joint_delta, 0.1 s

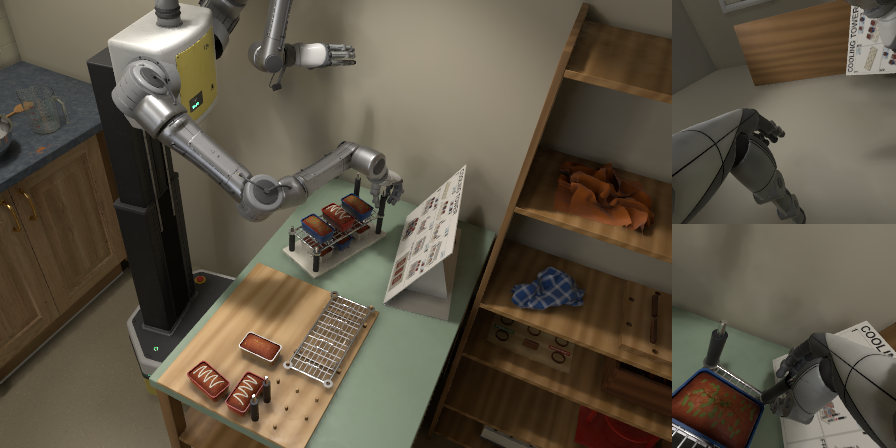R joints 54 17 -58 80 50 -57 6, 684 79 154, 0 0 -100, 53 85 0, 30, tips 15 28 134, 25 74 135, 6 74 135, -11 74 132. L joints 144 24 -128 139 -107 101 -73, 456 232 515, 31 88 -37, -92 18 -35, 104, tips 9 10 133, 25 -112 135, 6 -113 135, -11 -113 131. Torso joints 930. Camera 836 -1297 1245, -16 74 -66, 96 27 7

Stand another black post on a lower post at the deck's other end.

R508506506515505485508501t500500500i500500500m500500500r500500500
